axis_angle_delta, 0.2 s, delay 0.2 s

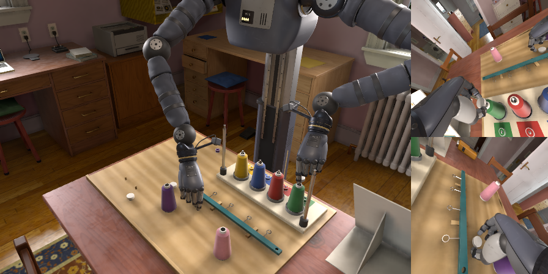R 489 58 31, 0 0 -100, 60 80 0, 18, tips 15 25 125, 15 71 126, 6 44 74, -10 40 66, -21 39 60. L 306 315 160, 2 0 -100, -97 -23 -2, 9, tips 15 -33 124, 15 -68 125, 7 -45 63, -10 -43 56, -22 -42 51. Base. Camera 1048 582 746, -65 -56 -52, -65 76 -1

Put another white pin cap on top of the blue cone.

right position: 0.0 0.0 -0.1; gripper: 0.0; thumb: 0.0 0.6 0.0; index: 0.0 -0.8 0.0; middle: 0.0 0.0 0.0; ring: 0.0 0.0 -0.1; little: 0.0 0.0 0.0
left position: 0.0 0.0 -0.7; rotation: 0.38 0.91 0.16 0.1; gripper: 0.0; thumb: 0.0 -0.1 0.0; index: 0.0 0.1 0.0; middle: 0.0 0.1 0.1; ring: 0.0 0.1 0.0; little: 0.1 0.0 0.0
base: 0.0 0.0 0.0
